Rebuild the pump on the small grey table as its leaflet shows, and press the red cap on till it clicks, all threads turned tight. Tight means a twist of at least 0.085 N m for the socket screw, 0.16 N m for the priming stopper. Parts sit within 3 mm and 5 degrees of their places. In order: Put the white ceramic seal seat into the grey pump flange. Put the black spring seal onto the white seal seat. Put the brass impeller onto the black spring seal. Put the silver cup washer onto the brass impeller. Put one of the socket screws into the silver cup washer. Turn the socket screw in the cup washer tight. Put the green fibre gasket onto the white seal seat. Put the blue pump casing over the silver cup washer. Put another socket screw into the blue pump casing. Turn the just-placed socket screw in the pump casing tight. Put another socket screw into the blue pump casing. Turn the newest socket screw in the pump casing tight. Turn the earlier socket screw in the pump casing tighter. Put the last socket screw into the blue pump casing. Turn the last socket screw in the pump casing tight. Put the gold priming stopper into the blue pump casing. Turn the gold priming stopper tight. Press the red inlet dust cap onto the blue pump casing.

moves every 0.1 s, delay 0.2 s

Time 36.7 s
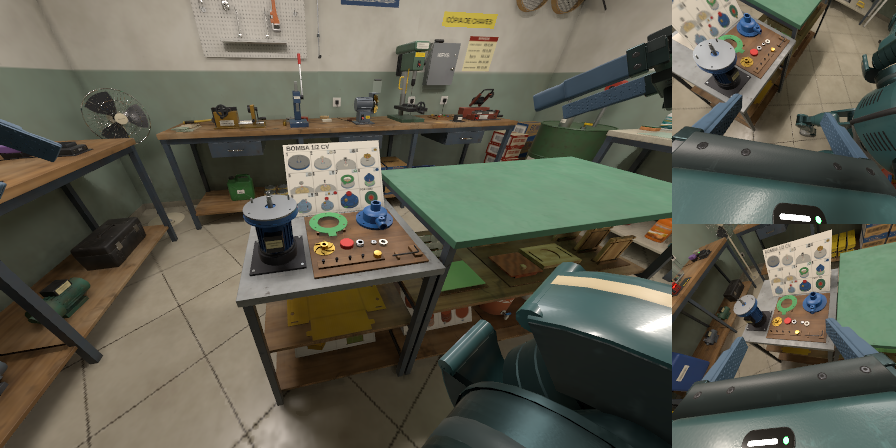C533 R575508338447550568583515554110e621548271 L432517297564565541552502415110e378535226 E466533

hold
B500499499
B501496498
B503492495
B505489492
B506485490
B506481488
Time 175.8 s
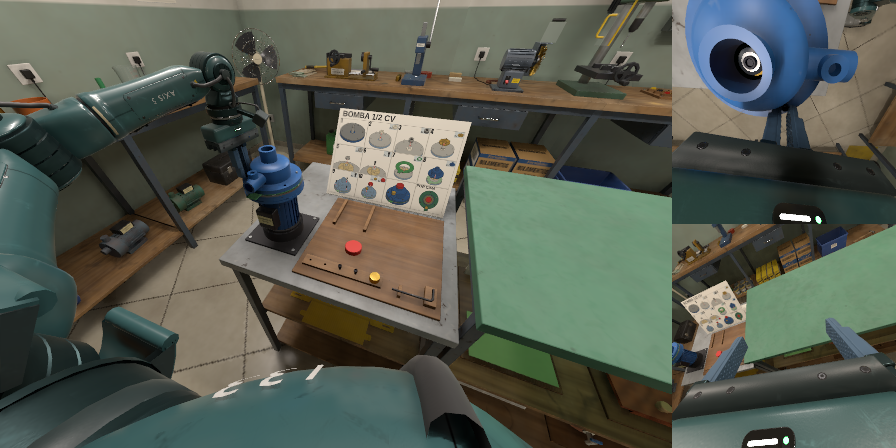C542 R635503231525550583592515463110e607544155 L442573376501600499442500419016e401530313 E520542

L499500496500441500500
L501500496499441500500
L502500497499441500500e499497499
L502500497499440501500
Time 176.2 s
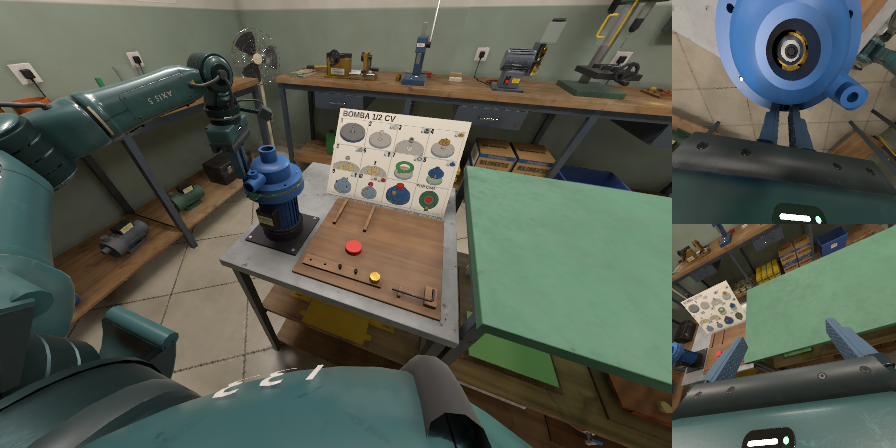C542 R635503231525550583592515463110e607544155 L442573374501600500518500402014e399531312 E520542

L501500497500449501486
L500501499500490500500
L499500502500535499500
L498500503500555500500
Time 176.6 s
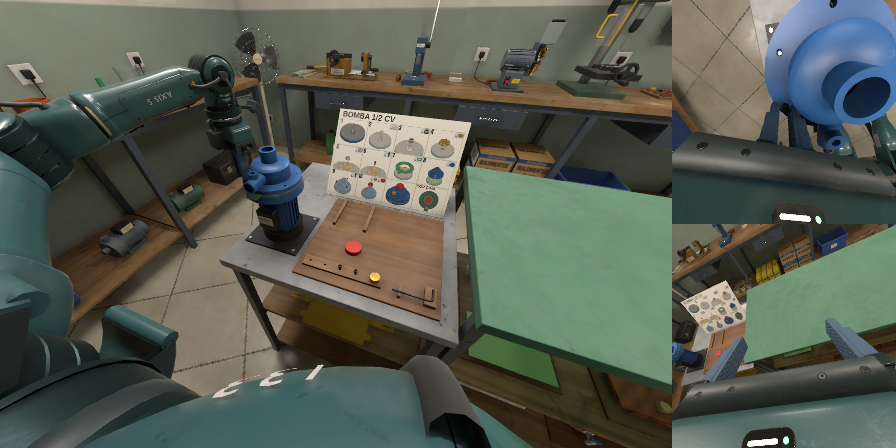C542 R635504231525550583592515463110e607544155 L442573373501600500580500440009e399531312 E520542

L498500504501559500500
L499500504501559500500e501498500
L500500504501559499500e501497500
L501500504501559499500
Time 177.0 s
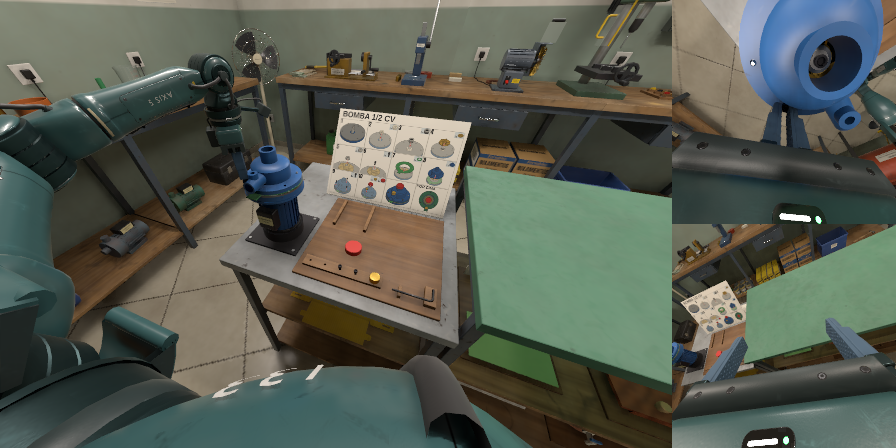C542 R634504231525550583592515463110e607544155 L442573374501600499524499403008e399531313 E520542

L501500504501551500510
L500500501500509501505
L499500498500464500500
L499500497500444500500
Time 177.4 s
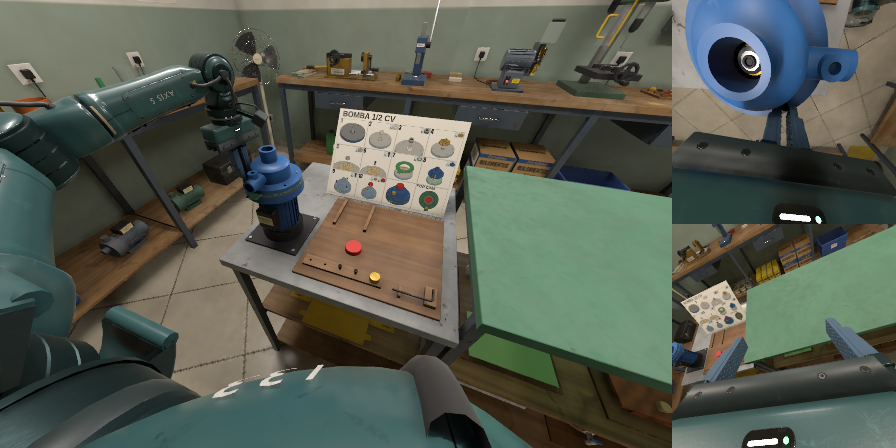C542 R635503231525550583592515463110e607544155 L442573376501600500441500419015e401531313 E520542

L500500497499441500500
L501501496499442500500e498497498
L501501496500441500500
L501499497500441501500
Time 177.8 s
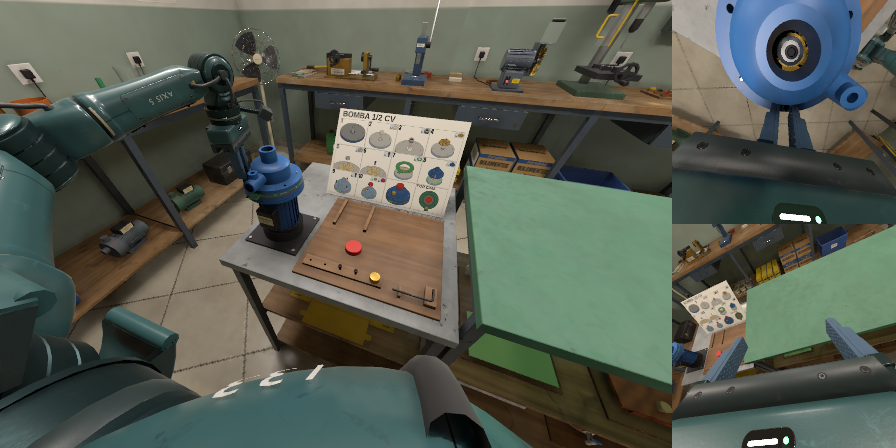C542 R634503231525550583592515463110e607544155 L442573374501600499519499402013e399530312 E520542

L502500498499449500486
L501500500500490500500
L498500501500535500500
L497500503500555500500
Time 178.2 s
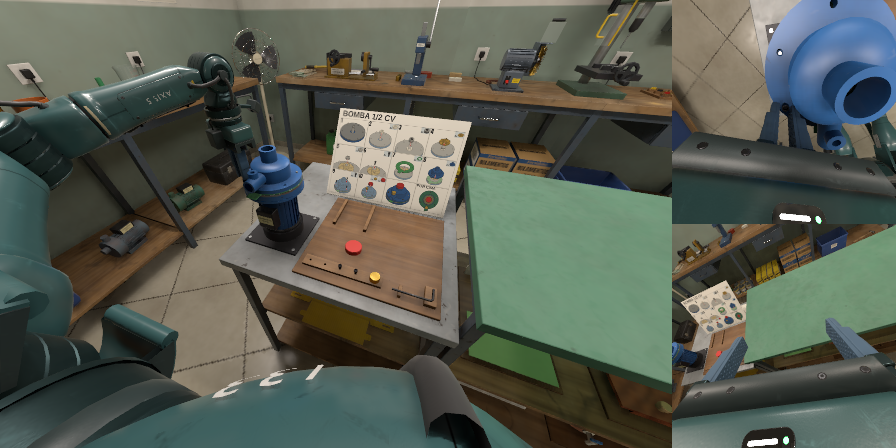C542 R635503231525550583592515463110e607544155 L443573373501600500580499441009e399530312 E520542

L498500504501559500500e502498502
L499500504501559500500e501497500
L499500504501558500500e501499500
L500500504501558500500e503500503
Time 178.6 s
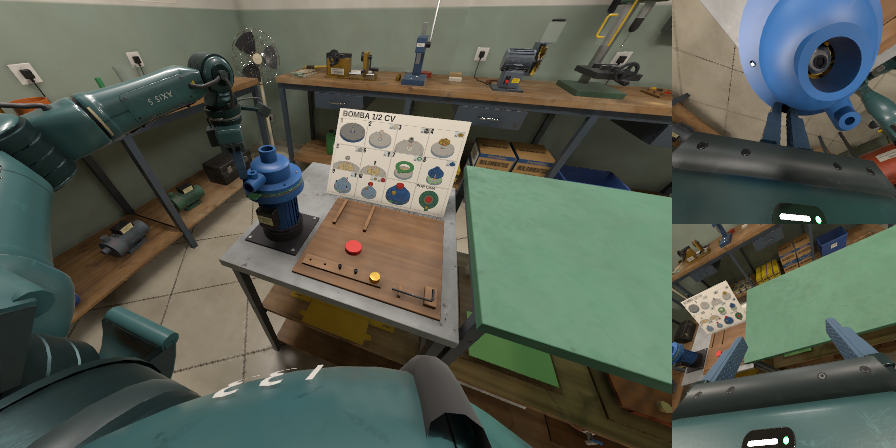C542 R635503231525550583592515463110e607544155 L442573374501600499512499401009e400530313 E520542

L500500504501550500510
L500500502500510500505
L499500499500465500500
L499500497500445500500
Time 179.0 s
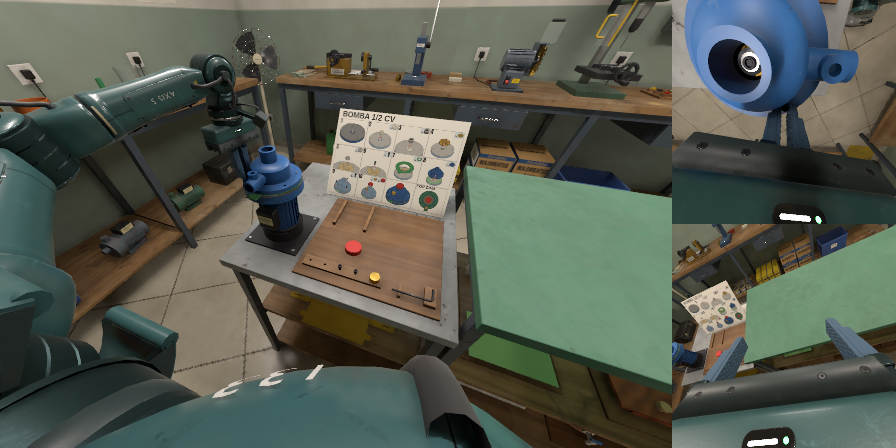C542 R635504231525550583592515463110e607544155 L442573376501600500442500419016e401531313 E520542

L499500496500441500500
L501500496499441500500e498498498
L502500496499440500500e499497499
L502500497500440500500e498498498
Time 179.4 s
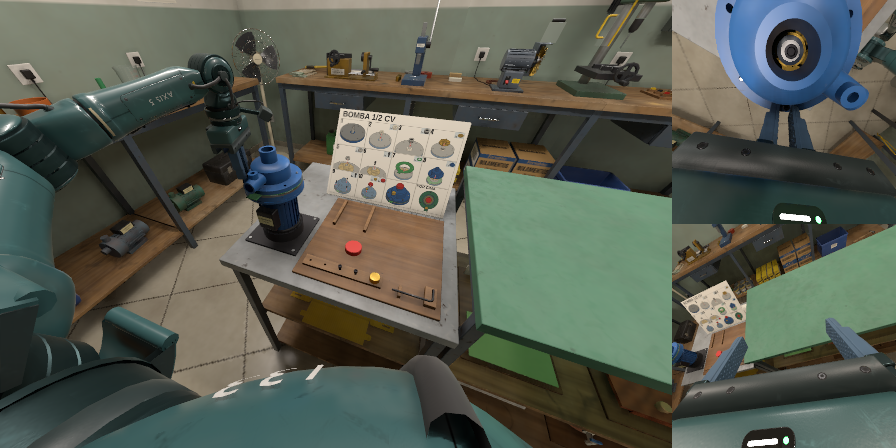C542 R634504231525550583592515463110e607544155 L442573374501600500507500400014e400531313 E520542

L502500498500449500486
L500500500500491500500
L499500502500535500500
L498500503500555500500
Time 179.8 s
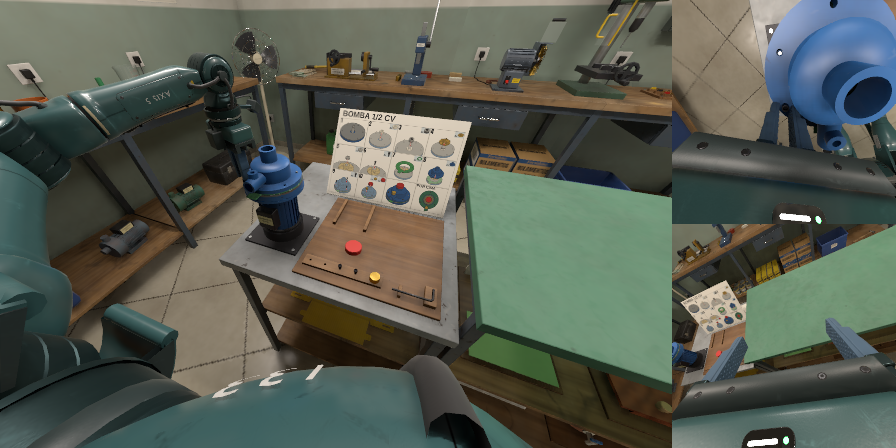C542 R634503231525550583592515463110e607544155 L442573373501600500580499440013e399530312 E520542

L498500504501559500500
L499500504501559500500
L499500504501560500500e501498500
L500500504501559500500e501497500
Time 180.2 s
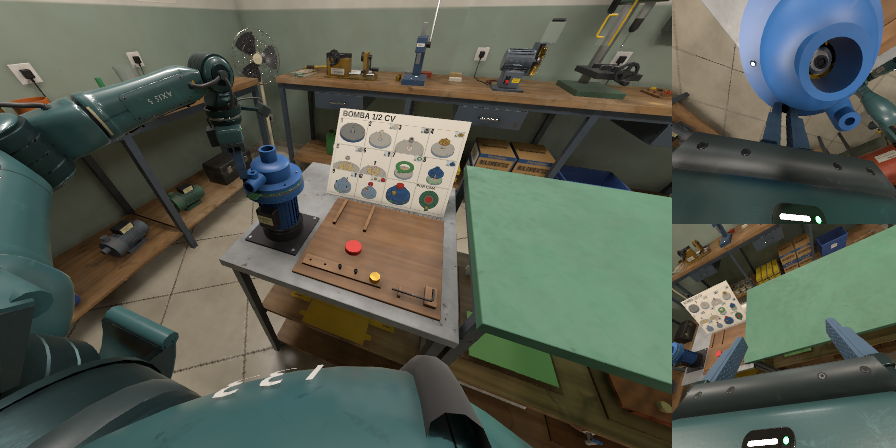C542 R635503231525550583592515463110e607544155 L442573374501600500513499401008e400531313 E520542

L501500504501551500510
L500500502500509500505
L499500498500464500500
L499500496500445500500
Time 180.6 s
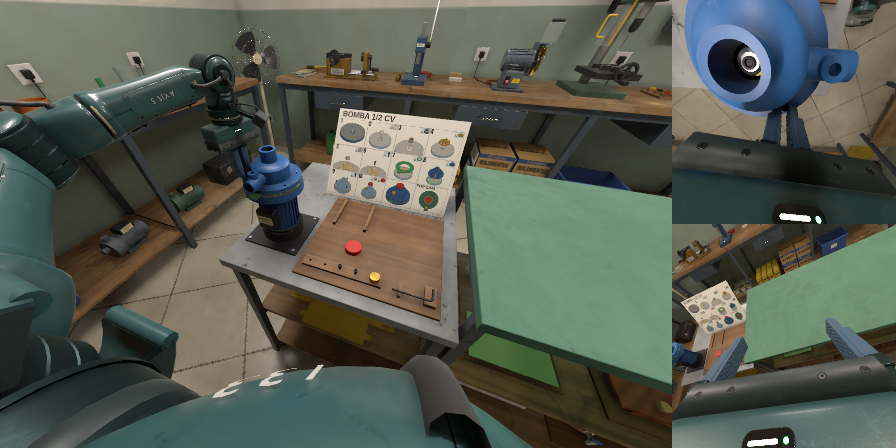C542 R635503231525550583592515463110e607544155 L442573375501600500442500418013e400530313 E520542

L499500496499442500500
L500501497499440500500
L501501497499440500500e498497498
L502500497500440500500
